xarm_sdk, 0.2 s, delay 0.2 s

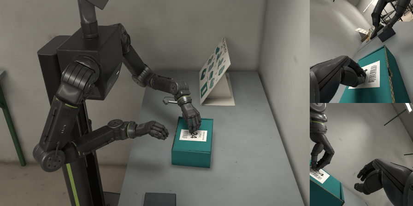R 352 -113 145, 85 -3 -53, 53 -4 85, 14, tips 13 26 105, 18 53 105, 4 53 105, -11 53 102, -23 55 92. L 444 11 91, 18 -29 -94, -48 80 -34, 0, tips 8 -38 103, 18 -47 106, 3 -47 105, -10 -47 102, -23 -49 92. Base. Camera 577 -1189 990, -20 82 -53, 98 20 -5
right.set_servo_cartesian([352.5, -113.3, 145.0, 122.0, -1.1, 87.3])
right.set_gripper_position(148)
right.move_thumb(12.7, 26.2, 104.7)
right.move_index(17.9, 52.8, 105.3)
right.move_middle(3.7, 53.0, 105.1)
right.move_ring(-10.6, 52.6, 102.0)
right.move_little(-23.1, 54.8, 91.8)
left.set_servo_cartesian([444.2, 11.1, 91.2, -159.9, 0.3, -148.8])
left.set_gripper_position(0)
left.move_thumb(8.0, -37.5, 103.5)
left.move_index(17.6, -47.3, 105.7)
left.move_middle(3.3, -46.9, 105.3)
left.move_ring(-10.2, -46.9, 102.0)
left.move_little(-22.7, -49.0, 92.1)
base.move(0.0, 0.0, 0.0)

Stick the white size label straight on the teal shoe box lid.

right.set_servo_cartesian([352.4, -113.3, 144.6, 122.0, -1.1, 87.3])
right.set_gripper_position(151)
right.move_thumb(12.6, 26.3, 104.7)
right.move_index(17.9, 53.8, 105.9)
right.move_ring(-10.6, 52.0, 101.6)
right.move_little(-23.5, 54.6, 91.8)
left.set_servo_cartesian([411.8, 17.6, 111.6, -160.0, 0.1, -149.0])
left.set_gripper_position(93)
left.move_thumb(10.6, -25.7, 105.6)
left.move_index(17.6, -47.0, 105.6)
left.move_middle(2.6, -46.8, 105.3)
left.move_ring(-10.1, -47.7, 101.8)
base.move(-0.1, -0.1, 0.0)
